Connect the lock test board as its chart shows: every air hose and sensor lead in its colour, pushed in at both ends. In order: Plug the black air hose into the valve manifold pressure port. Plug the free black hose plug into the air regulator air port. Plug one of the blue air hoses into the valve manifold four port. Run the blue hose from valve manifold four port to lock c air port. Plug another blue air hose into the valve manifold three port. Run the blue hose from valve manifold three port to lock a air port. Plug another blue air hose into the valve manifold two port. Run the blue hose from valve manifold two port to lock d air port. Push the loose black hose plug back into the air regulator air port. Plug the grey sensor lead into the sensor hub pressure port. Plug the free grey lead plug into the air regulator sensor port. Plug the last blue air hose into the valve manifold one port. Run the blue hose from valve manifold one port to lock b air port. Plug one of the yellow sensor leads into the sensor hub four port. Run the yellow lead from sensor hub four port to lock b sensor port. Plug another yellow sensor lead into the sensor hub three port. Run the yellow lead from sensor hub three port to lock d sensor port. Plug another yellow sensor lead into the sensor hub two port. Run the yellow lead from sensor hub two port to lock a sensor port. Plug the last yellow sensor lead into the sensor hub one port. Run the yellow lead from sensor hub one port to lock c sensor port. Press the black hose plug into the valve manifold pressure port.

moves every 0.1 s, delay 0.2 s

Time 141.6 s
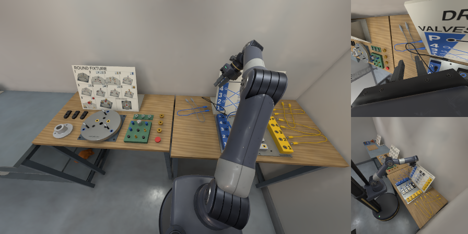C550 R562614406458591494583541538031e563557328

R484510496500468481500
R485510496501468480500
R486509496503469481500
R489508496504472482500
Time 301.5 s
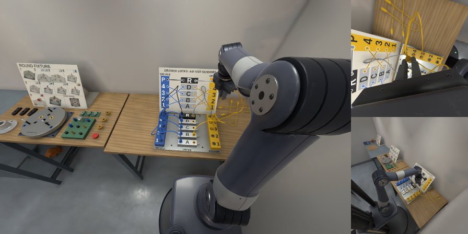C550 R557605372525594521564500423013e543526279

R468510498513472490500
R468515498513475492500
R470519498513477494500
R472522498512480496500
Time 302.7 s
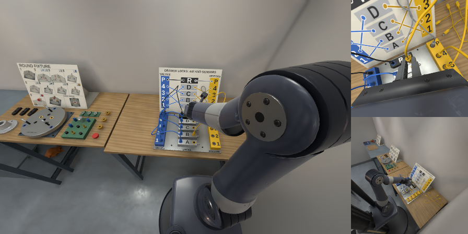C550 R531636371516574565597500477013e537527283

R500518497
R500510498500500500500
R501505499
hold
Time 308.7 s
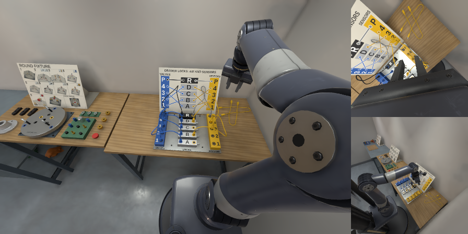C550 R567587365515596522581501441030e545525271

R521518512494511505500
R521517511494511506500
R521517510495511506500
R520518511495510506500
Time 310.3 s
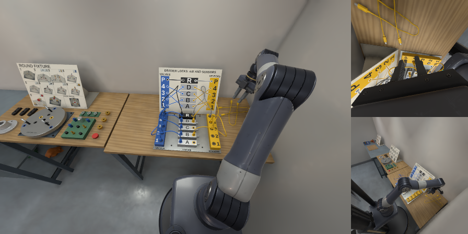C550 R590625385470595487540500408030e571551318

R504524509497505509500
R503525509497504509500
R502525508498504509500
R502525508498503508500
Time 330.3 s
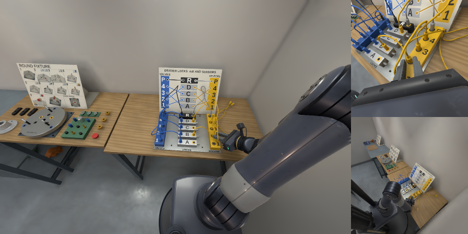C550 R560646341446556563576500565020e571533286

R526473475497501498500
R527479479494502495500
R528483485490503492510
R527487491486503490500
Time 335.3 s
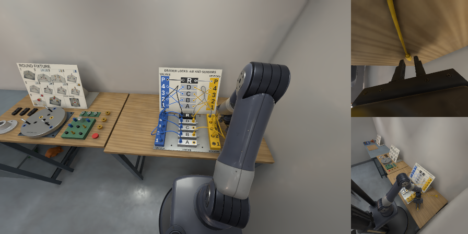C550 R598662337553572454566500576026e558548320

hold
R500500500500500500474
hold
R500499499
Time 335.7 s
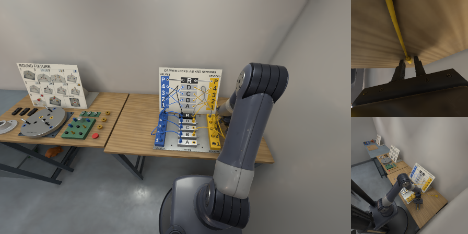C550 R599663336553572454565500576026e558548321

R500499499
hold
hold
hold
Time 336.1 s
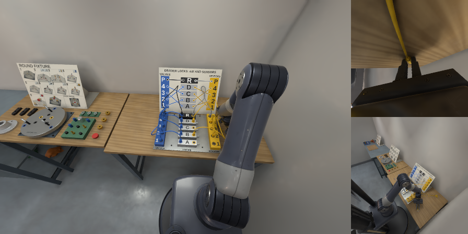C550 R599663337553572454565500576013e558548321

hold
R500495499
R500490499
R499483499501501501500
R498478498502503502500
R495475496504505504500
R493475495506506506500
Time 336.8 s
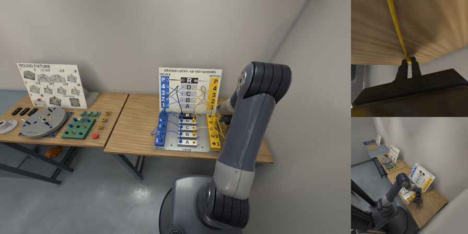C550 R598658336551573454566500575013e557544316

R492475495508508507500
R490475495509509508500
R489475494509509508500
R488476493509510508500
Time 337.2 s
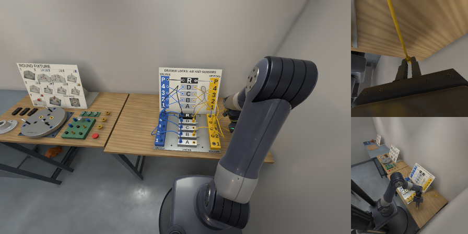C550 R595647335540581458574499568013e556535303

R484478493510512508500
R481479493511514507500
R478481492511516507500
R476483492511517506500
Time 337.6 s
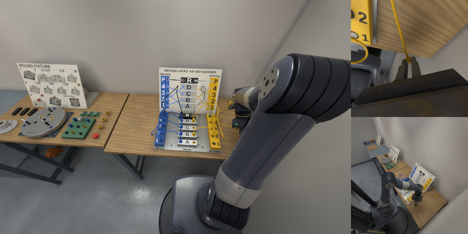C550 R587635332521592467585499552013e553529288

R476484493511516505500
R477485494511515504500
R478486493510515504500
R479487494510515503500
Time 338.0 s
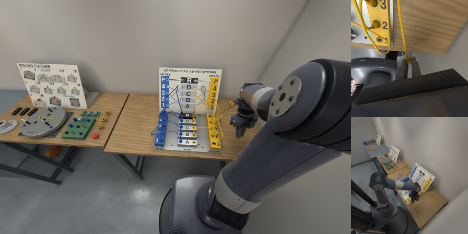C550 R578629329508597478595500532013e547526274

R479488495511515502500
R478491496512514502500
R478495498513515501500
R478498499514516500500
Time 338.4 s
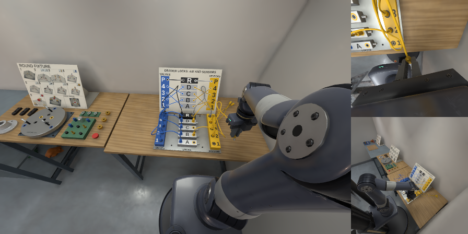C550 R568623327501600495600500508013e542525259

R478500500514515499500
R477501501515515499500
R478501502515515498500
R479500501513515498500
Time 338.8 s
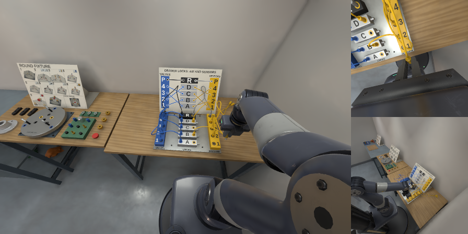C550 R559623326503599513599499487013e538527244

R481500501512514497500
R482501501511513497500
R484501501510511497500
R485501502509510496500
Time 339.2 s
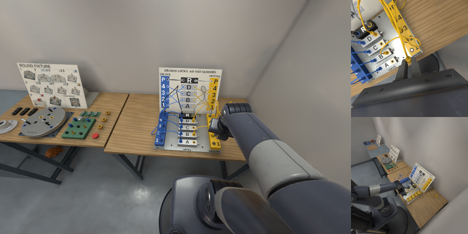C550 R550623327512594531594499465013e544530233

R485503503509509496500
R485507504509508497500
R485509505508507496500
R485511506508506496500
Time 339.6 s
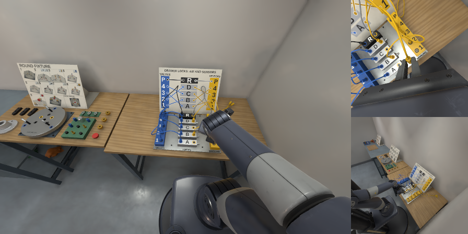C550 R542625328524587542587500450013e552529235

R486512506508505496500
R487512505508504496500
R487511506507503496500
R488510506506503496500
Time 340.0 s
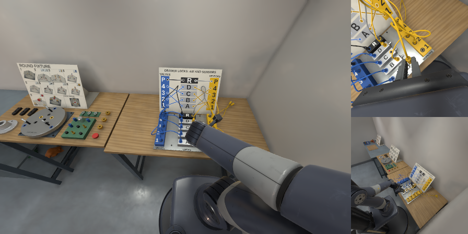C550 R537630329533581549583500444013e551526249

R489510505506504497500
R490510504505503497500
R491513503504502497500
R493516503503502498500
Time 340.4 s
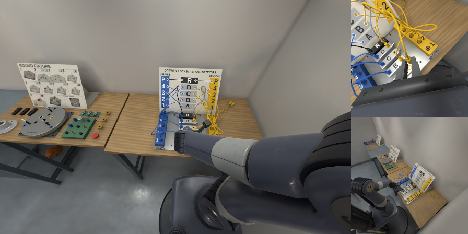C550 R531634332540573554580500440013e542525263

R496520502502502499500
R497521501
R499517500500500500500
R499511500
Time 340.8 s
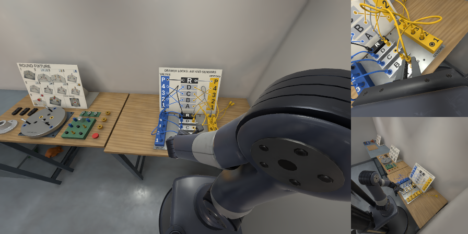C550 R529642333544570556578500438013e530526274

R500505499
hold
R501500500
hold
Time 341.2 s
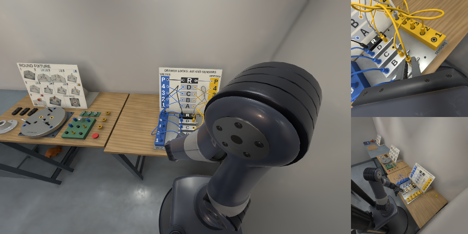C550 R528646333544570556578500438013e527527277

hold
hold
R501502500
R501504499
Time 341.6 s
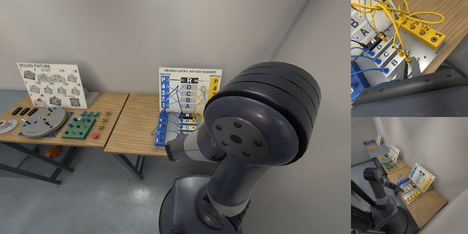C550 R528646333544570556578500438013e527527277

R501506499
R501507499501500500500
R501507500
R501507500
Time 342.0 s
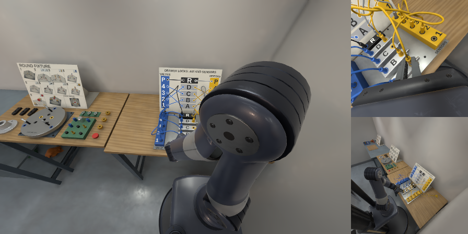C550 R528649333544569557578501438013e524528280

R501506500
R501505500
hold
R501502500499500500500
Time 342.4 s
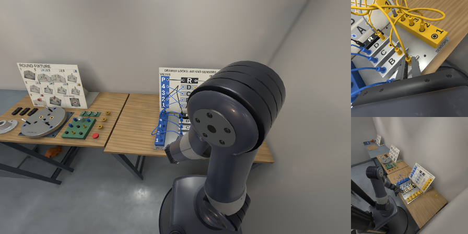C550 R528651333545569557578501438013e521530282

hold
hold
R501505500
R501508500
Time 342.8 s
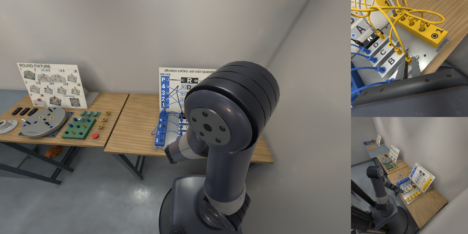C550 R528651333545569557578500438013e521530282

R501510500
R501511500
hold
hold
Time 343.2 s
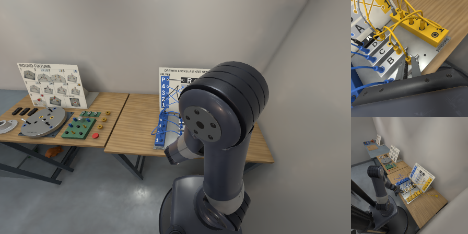C550 R528652333545568558578500438013e518531285

R501505500
R501502500
R501501500
hold
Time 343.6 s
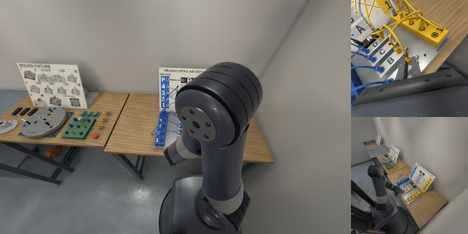C550 R528652333545568558579500438013e519531284

hold
R501501500499500501510
R501501500499500501507
hold
hold
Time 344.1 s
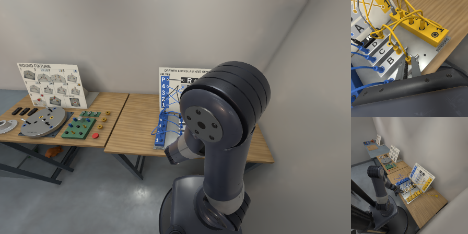C550 R528652333545569557579500438013e520530284

hold
R501500500500500500500
R500497499
R498492497
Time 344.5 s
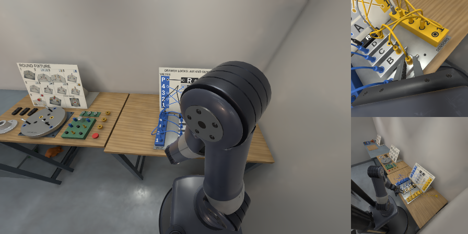C550 R528653333545569557578500438020e519531284

R496484494
R494476492
R493470491
R494467492
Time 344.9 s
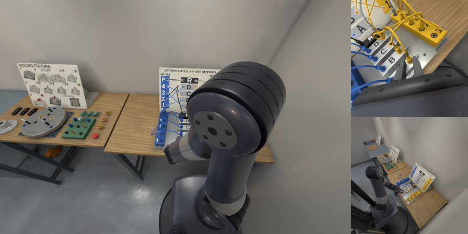C550 R527648331544569557579500438020e526527276

R495468494
R496470497
R499472499500499500510
R501474501499497501500
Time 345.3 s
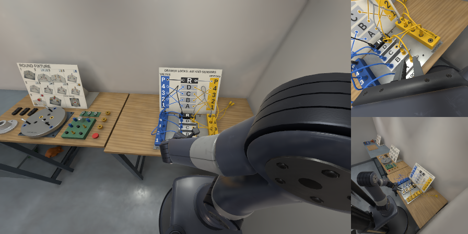C550 R523632328544570557579500438020e540525264

R503476502498496502500
R505478503498495502500
R506479503497494502500
R506477504496493502500
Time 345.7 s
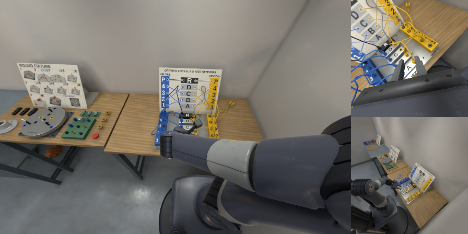C550 R524621328539572557582501443030e553526254

R507475504496492502500
R508473504496491502500
R509469505495491502500
R509466506494490502500
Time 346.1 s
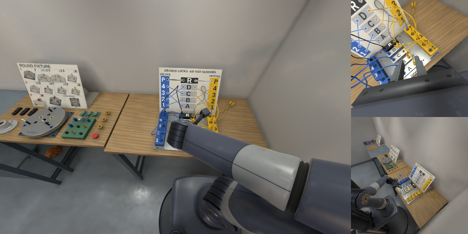C550 R527611330529577556589500454030e562529241

R510468506493489502500
R511472507493488502500
R512477508493487502500
R514485509493487501500
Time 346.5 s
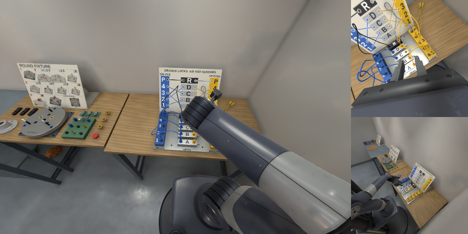C550 R530598332518583553594500467030e561533229

R515491510493486501500
R516494511493485501500
R518494512492484500500
R519493513492482499500
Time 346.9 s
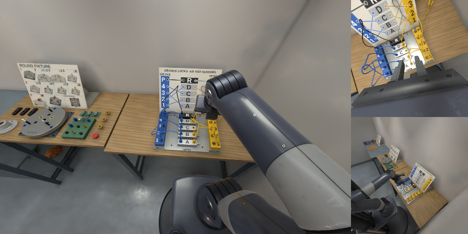C550 R536592336505588546599501487030e549532227

R519493513491481499500
R520494513491481499500
R520494514491481498500
R520493514491481497500
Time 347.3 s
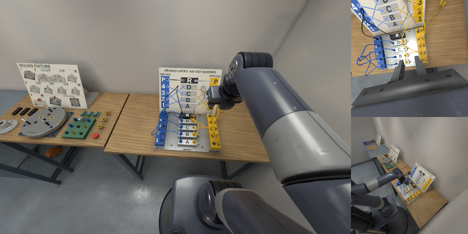C550 R544589342495593535599501514030e540528239

R520493513491481497500
R520493513491481496500
R521493514492481495500
R521493514492481495500
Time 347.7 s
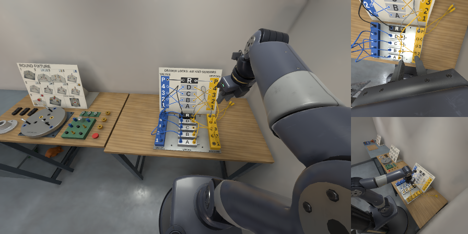C550 R552586348490597520591501542030e541525255

R521494514492480494500
R522495516492479493500
R522498518493478492500
R523503521493477492500
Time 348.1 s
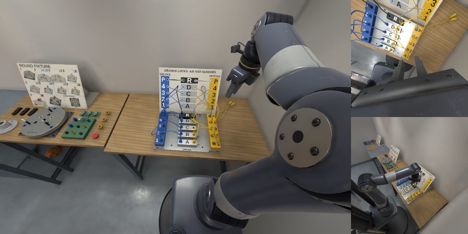C550 R561583354494600506574500567030e545525270

R524509524493475491500
R525514527494474489500
R526516529496472488500
R528517531497470487500
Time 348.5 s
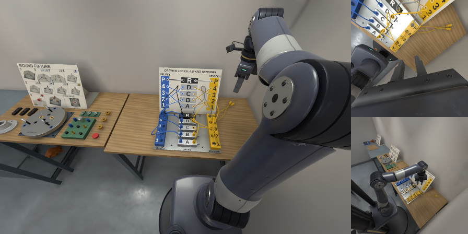C550 R571585364507600496545501589030e548528286

R529518533498469486500
R530519534499468486500
R528520533501469486500
R526523531503470486500
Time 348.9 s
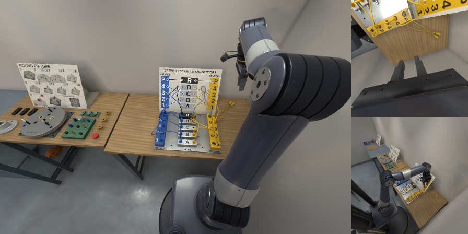C550 R583593378528596499502500600030e550532297

R522528529504472487500
R517534525505477489500
R513538523506480490500
R510540522507481491500
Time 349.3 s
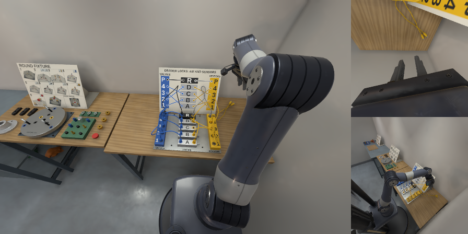C550 R594607393543588520457501590030e552534301

R509541520507482492500
R509541519507484493500
R508541518507486494500
R508541516506489495500
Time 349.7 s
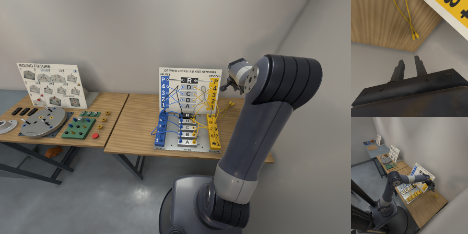C550 R599623402546581537436501577030e555538307

R508539513505493496500
R508537511504497497500
R506531508503499499500
R504521505
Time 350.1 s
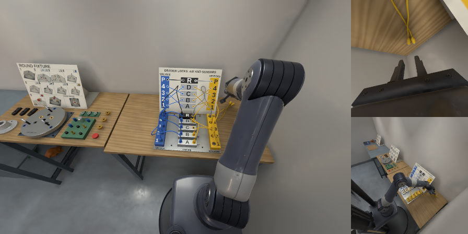C550 R602641409546574549426501568030e559545317

R503510502501500499500
R501504501501500499500
hold
hold
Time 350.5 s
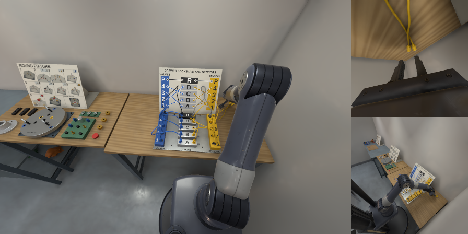C550 R604649411547572551426501567030e560549321

hold
hold
hold
R501498498
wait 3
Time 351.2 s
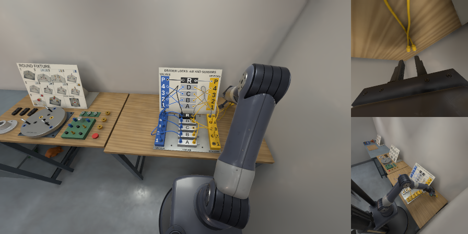C550 R604649411547572551426500567030e560549321

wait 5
R502500501500502501500
R504500504499504501500
R508501507498507501500
R511502510498509502500
R512502512498510502500
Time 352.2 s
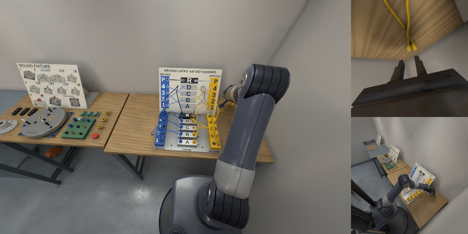C550 R606649413548573548429500570030e561551323

R511502511499509502500
R507501507499507502500
R504500503499505501500
R502499501
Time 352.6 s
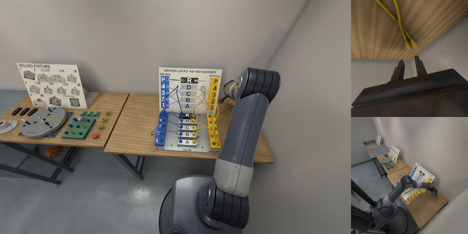C550 R610650418552576539439500580030e562557328

R501499500
hold
hold
hold
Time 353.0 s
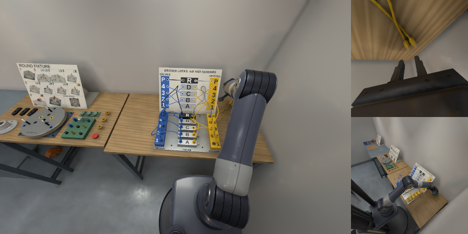C550 R611650419553576537442500581030e562557329

R503504501500500500486
R506510504
R510517507
R511520508
R509519506501499500500
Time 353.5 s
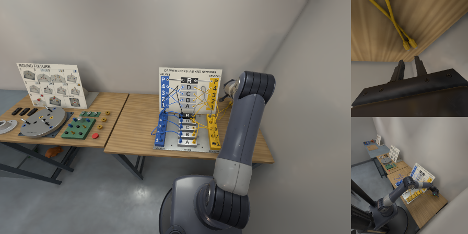C550 R613655421553577537442501581030e564561332

R505515503
R502510501
R501506500500500500500
hold
